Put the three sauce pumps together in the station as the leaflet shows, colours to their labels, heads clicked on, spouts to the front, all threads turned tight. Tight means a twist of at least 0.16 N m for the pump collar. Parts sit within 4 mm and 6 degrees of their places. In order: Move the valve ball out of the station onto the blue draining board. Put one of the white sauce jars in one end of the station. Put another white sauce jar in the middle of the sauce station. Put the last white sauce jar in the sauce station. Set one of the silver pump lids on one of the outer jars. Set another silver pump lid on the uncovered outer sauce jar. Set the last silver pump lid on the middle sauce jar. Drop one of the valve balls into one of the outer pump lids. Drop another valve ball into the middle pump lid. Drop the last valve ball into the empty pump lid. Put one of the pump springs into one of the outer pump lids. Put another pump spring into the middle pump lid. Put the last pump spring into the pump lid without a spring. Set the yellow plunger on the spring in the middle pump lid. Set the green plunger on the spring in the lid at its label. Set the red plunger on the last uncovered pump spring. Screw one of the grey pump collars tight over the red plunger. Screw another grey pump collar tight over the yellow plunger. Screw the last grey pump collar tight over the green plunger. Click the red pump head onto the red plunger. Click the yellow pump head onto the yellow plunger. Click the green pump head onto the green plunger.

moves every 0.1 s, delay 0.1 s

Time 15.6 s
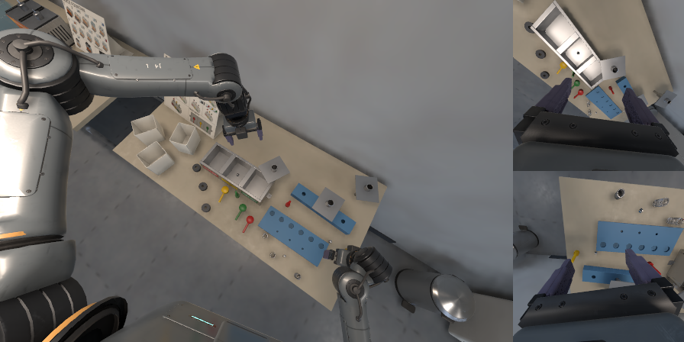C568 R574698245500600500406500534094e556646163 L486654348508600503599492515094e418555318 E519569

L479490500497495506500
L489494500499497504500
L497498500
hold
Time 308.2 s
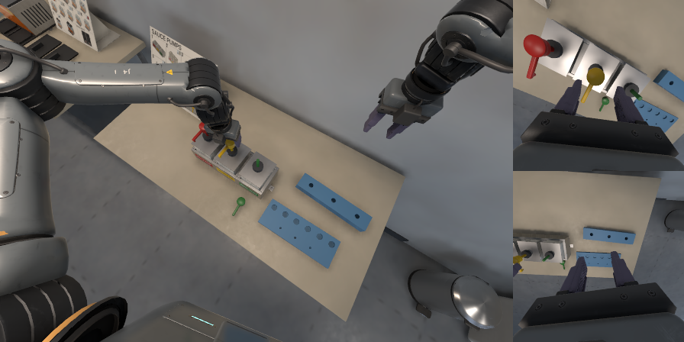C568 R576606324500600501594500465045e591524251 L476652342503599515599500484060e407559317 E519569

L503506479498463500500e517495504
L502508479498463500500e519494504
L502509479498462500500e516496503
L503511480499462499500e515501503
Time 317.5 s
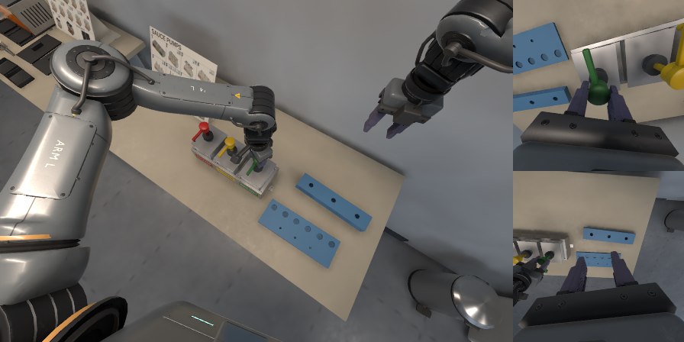C568 R576607324500600501594500465045e591524251 L501665331500600500449500586043e436563320 E519569

hold
hold
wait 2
L500488500
L499475499500501500500
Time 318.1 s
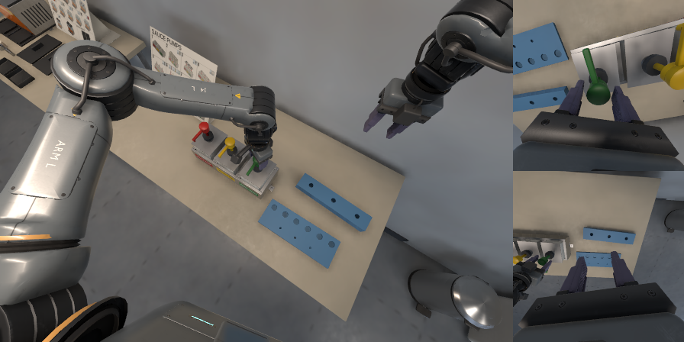C568 R576607324500600501594500465045e591524251 L501665331500600500449500586052e436562320 E519569

L495466494500504500500
L489464487500508500500e483475497
L484463480500510500500e479471495
L481464476499511500540e480464491
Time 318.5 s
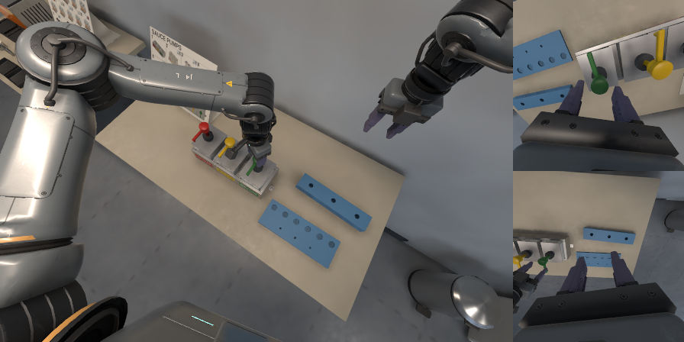C568 R576607324500600501594500465045e591524251 L498650327500600501456499590052e429551319 E519569

L479467474499512501540e479467490
L480471475500511501540e478477491
L484482480500508500540e482488494
L489493486499506500535e488496497
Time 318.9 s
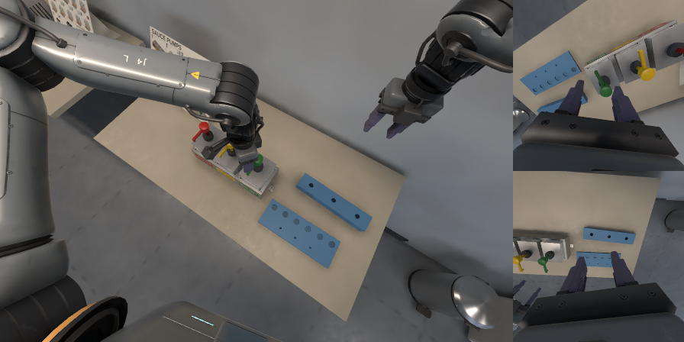C568 R576606324500600501594500465045e591524251 L489636316500600501472499596066e419540315 E519569

L494498492e495497498
L498500497e499499499
hold
hold
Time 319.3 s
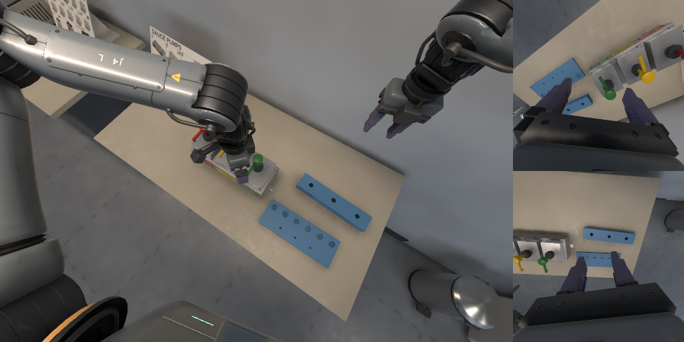C568 R576606324500600501594500465045e591524251 L487635313500600500475500597094e418539314 E519569

hold
hold
hold
hold
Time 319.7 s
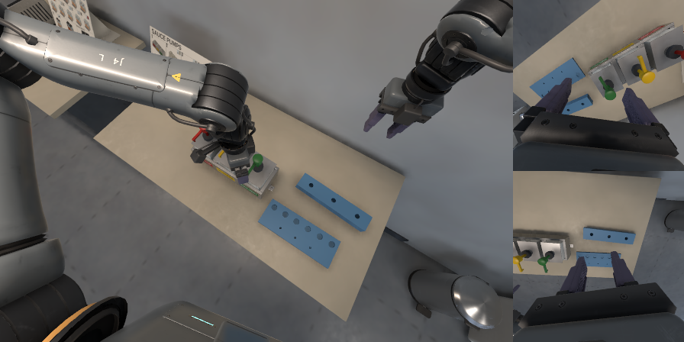C568 R576606324500600501594500465045e591524251 L487635313500600500475500597094e418539314 E519569

hold
hold
hold
hold
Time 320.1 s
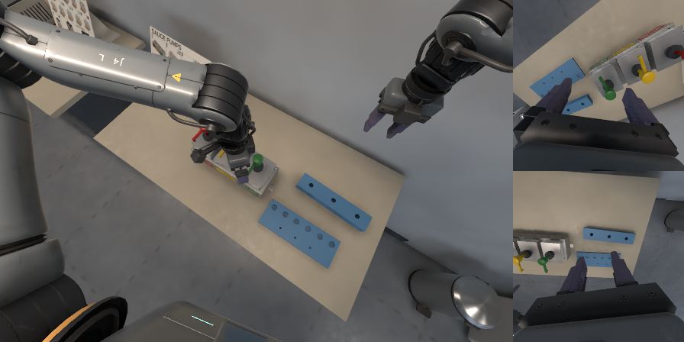C568 R576606324500600501594500465045e591524251 L487635313500600500475500597094e418539314 E519569

done
